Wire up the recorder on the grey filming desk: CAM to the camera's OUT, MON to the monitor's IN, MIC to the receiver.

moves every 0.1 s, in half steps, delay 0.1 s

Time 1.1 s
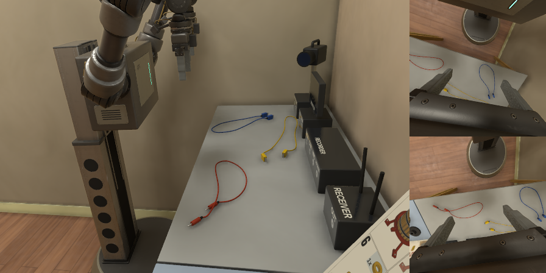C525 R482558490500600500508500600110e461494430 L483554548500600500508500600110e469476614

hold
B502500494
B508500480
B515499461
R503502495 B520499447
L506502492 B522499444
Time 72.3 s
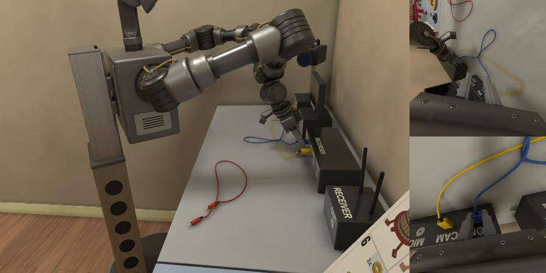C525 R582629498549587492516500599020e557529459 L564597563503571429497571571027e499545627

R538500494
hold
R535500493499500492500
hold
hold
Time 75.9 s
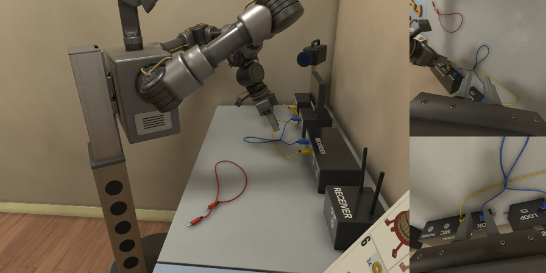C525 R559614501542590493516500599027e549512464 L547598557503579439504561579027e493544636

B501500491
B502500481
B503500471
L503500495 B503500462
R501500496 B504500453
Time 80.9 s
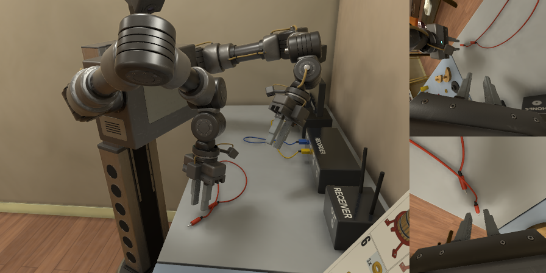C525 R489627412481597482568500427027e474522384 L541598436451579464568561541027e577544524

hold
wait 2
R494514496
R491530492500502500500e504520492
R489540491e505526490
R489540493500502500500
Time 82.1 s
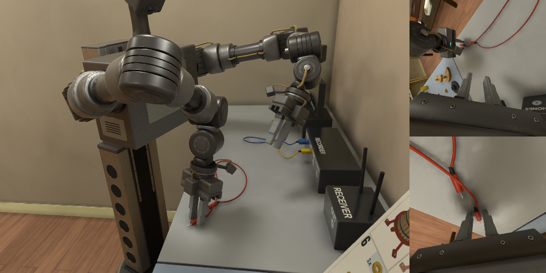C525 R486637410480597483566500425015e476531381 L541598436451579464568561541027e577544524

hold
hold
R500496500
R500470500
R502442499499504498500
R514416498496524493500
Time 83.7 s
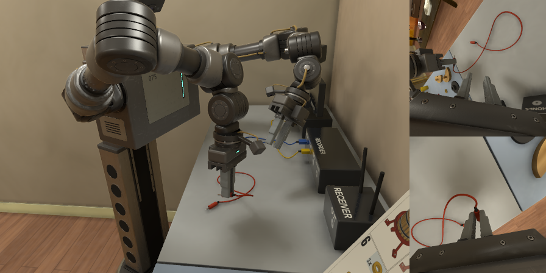C525 R509614404496599488440487421010e468517382 L541598436451579464568561541027e577544524

R558500485503600478500
R558500485505600477500e509520495
R559500487507600477500e510518497
R559500487510598478500e512522498
R559498487512600479500e514526498
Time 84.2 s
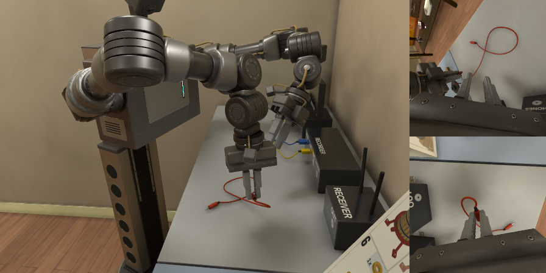C525 R524615401506599491400505497010e470523380 L541598436451579464568561541027e577544524

R558498485515600481500e514528498
R558500485515600481500e514528498
R558506485517598482500e516532499
R559510487519598481500
R557522488520596483500
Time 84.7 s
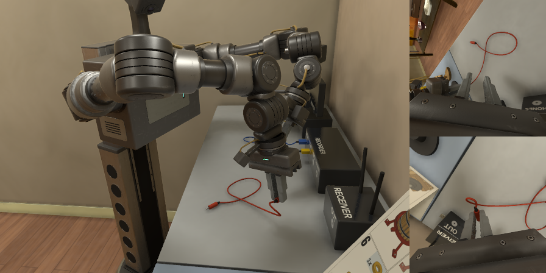C525 R539615397516599494436515575010e474530380 L541598436451579464568561541027e577544524

R553532487520590483500
R545544490518576486500
R535548491517560488500
R525540494512542492500
R516530497507528496500
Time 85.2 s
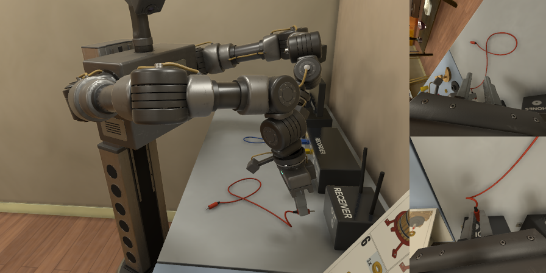C525 R552624395524597496503504600010e479543380 L541598436451579464568561541027e577544524

R508514499503514497500
hold
hold
hold
hold
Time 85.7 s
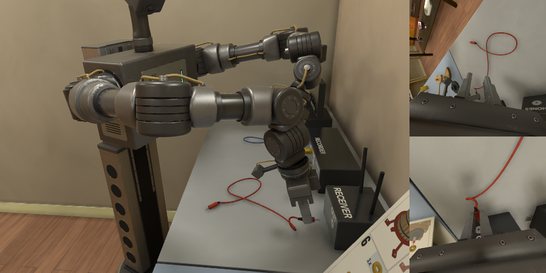C525 R554628394526596496517500599010e479547379 L541598436451579464568561541027e577544524

R514500491
R527500481
R530502482e521496520
R522502489
R518498496
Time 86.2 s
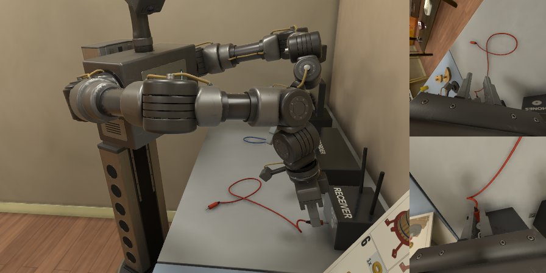C525 R559628391526597496517500599010e482547382 L541598435451579464568561541027e577544524

R514498498
R512500498
R512500498
R510500499
hold
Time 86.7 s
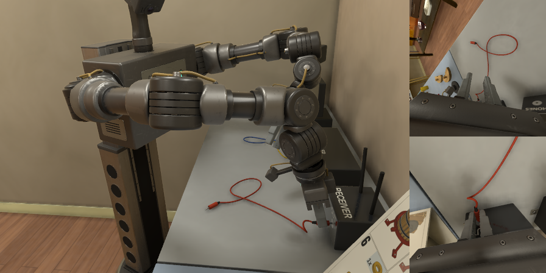C525 R562628390526597496517500599010e485547385 L541598436451579464568561541027e577544524

hold
R512500498
R524500496499498498500
R530500496499500496500
R530502496
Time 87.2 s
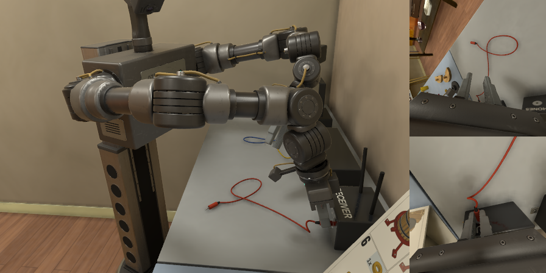C525 R564628390525597496516500599011e487547388 L540598436451579464568561541027e577544524

R530500495
hold
hold
R520502498
hold
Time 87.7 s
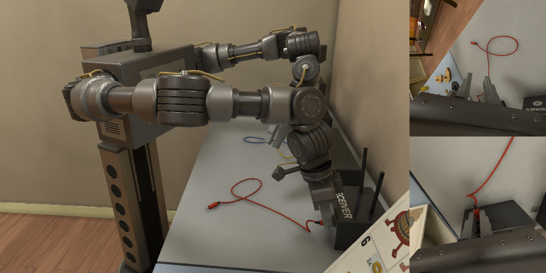C525 R565628390524597496517500599010e489548389 L540598436451579464568561541027e577544524

hold
hold
R508500499501500496500
R498500501499500498500
R496500501
R498500501500498500500
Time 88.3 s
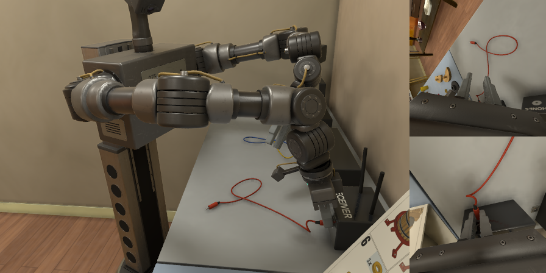C525 R565628390525597495517500599010e488547388 L541598436451579464568561541027e577544524

R499500503
R498500501
L499500498
R496500501500500500511
hold
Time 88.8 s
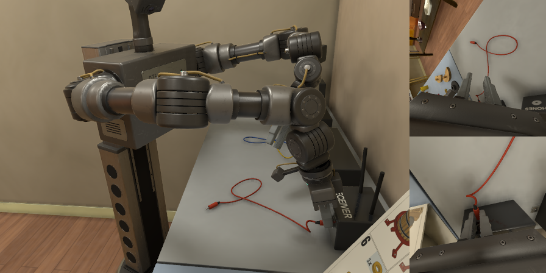C525 R565628390525597496516500599010e487547387 L541598435451579464568561541027e577544524

hold
R500498500 L499500503
R500492500 L490506501496510493500
R496478501 L472518497490526482500
R490464503 L448530489484544471500
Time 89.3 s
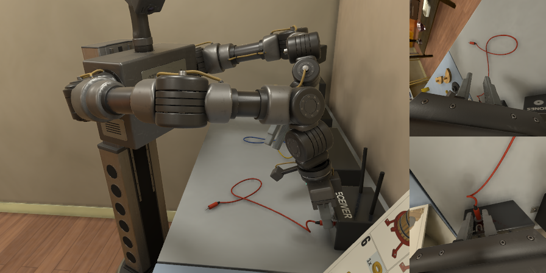C525 R564627390525597496516500599021e487547387 L540599435451580465572560536027e577544524

R484456503 L434538485480556464500
R476456504 L428540485479562461500
R464460505 L428544485479566461500
R452466507 L429546487481568462500e456478434
R444474510e455476466 L428548485484568463500e448478429
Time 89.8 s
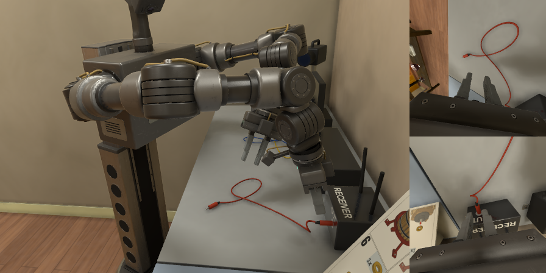C525 R558617391525597495516500599021e483541384 L523609432462588473592535484027e570541511

R446478509e457472472 L428550485487568466500e443484428
R450484508e462468479 L431552487490568470500e439490427
R458486507e467472483 L438552491491562473500
R466488507e472480486 L449548491493554477500
R473490507 L460538492494542483500
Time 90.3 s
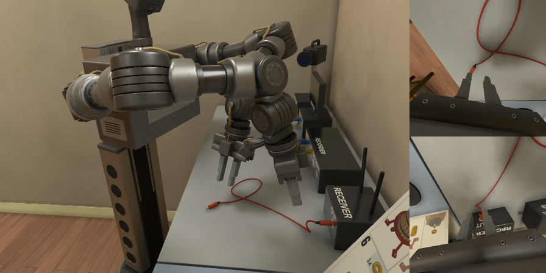C525 R545612393525597496516500599021e471533376 L505623428475595483570505429027e553537491

R480492504 L470528493496530487500
R488494502 L482516497498518492500
R494498502
hold
hold
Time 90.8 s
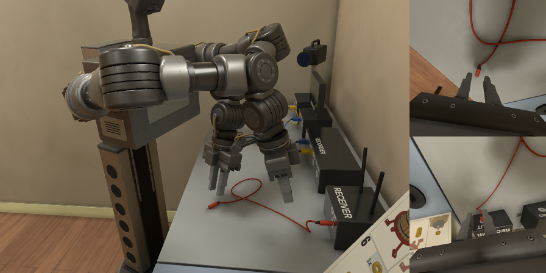C525 R542610393525597496516500599021e469532375 L500627427479597485558500419027e548538486

L500500500
hold
hold
L497516497
L494532494
L491540492502498499500
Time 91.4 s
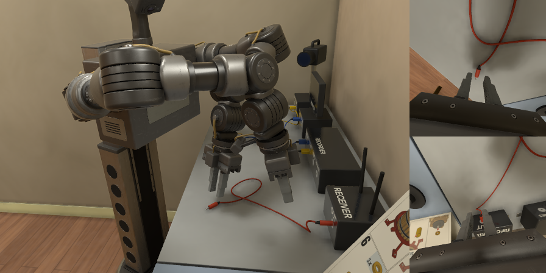C525 R542611394525597496516500599021e469532375 L500629427479596484559500419027e548539486

L491536492
L492530494
L495522497500500500473
L497512499
hold
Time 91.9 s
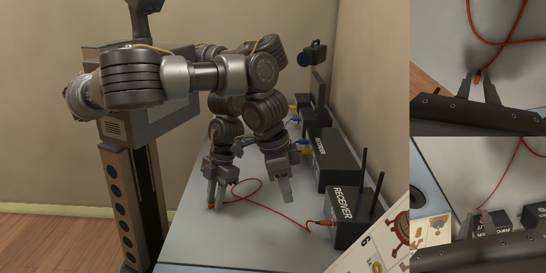C525 R542611394525597496516500599021e469532375 L498637425479597485559500419023e546545482

hold
hold
L500500500
L500496500
L500470500
L503442501499504498500
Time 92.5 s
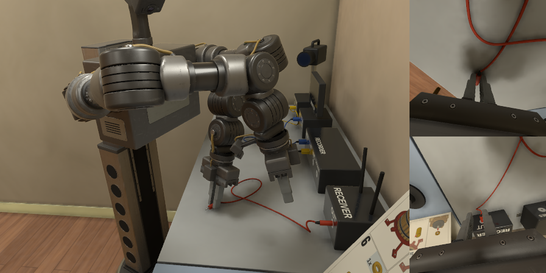C525 R542611394525597496516500599021e469532375 L498637425479597485559501419010e546545482

L513418506496520493500e497428518
L525412513493542490500e498414528
L541422523490568482500
L554444529489586478500
L559468532488594476500
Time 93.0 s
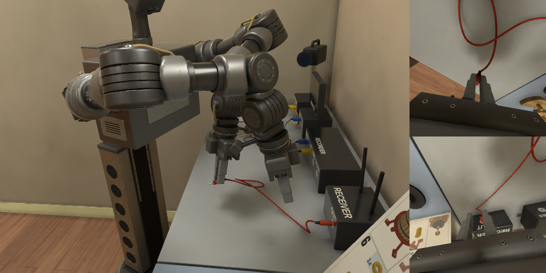C525 R542611394525597496516500599021e469532375 L504618429484598486527491404010e546529487

L560484529490596476500
L560494531492598475500e495454525
L559498532494598475500e493456523
L559498532496600476500e492460521
L558500530499598477500e494466519
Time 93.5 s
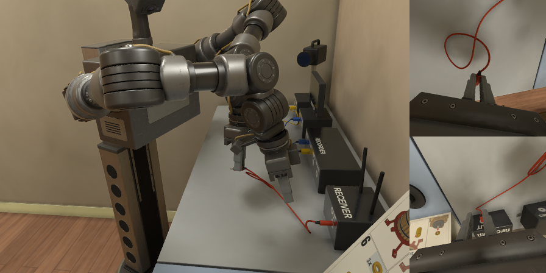C525 R542611393525597496516500599021e469532375 L519615436494599489444487418010e546516495

L560500531499600477500e492466520
L559500532501600479500
L559498532503600478500
L558498530506598479500e504486518
L558500530510598480500e512494517
